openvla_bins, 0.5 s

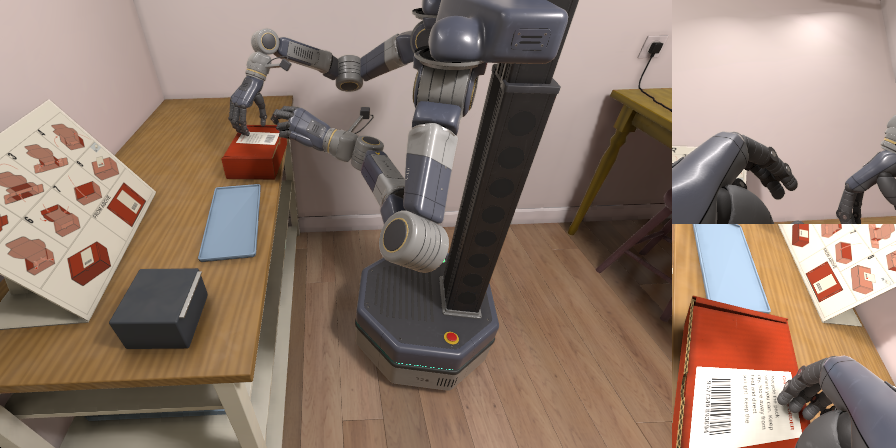R -247 -295 1107, 6 74 66, -61 55 -57, 54, tips 15 12 125, 21 81 125, 4 82 126, -13 81 121, -27 84 110. L -130 -255 934, -68 -13 72, 61 45 65, 27, tips 15 -26 124, 24 -68 126, 7 -68 126, -10 -41 66, -21 -39 59. Base. Camera 1310, -2 -78 -63

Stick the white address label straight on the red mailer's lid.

140 146 114 114 121 137 85 128 133 128 128 123 128 128 124 128 128 124 128 128 122 128 128 128 128 128 128 128 146 128 132 128 128 123 128 128 123 128 128 128 128 128 128 128 128 128 128
